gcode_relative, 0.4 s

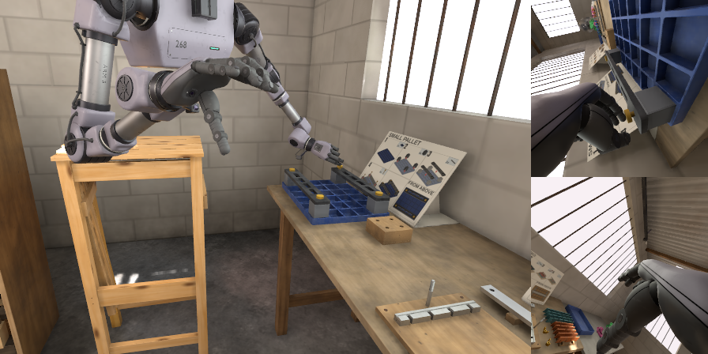R 485 -288 425, 83 -6 -56, 56 16 81, 96, tips 15 -12 123, 26 105 124, 5 106 125, -16 106 122, -40 102 103. L 243 693 118, 60 69 -42, -76 65 -3, 20, tips 15 -29 124, 22 -63 125, 5 -65 125, -11 -40 66, -27 -38 60. Base. Camera 775 -639 482, -55 78 -31, 81 59 3

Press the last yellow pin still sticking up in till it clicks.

T2 G91 G1 X-0.1 Y-0.6 Z-7.0 A0.0 B0.0 C0.0 S22.8
T2 M100 (index) 1.0 -2.4 1.0
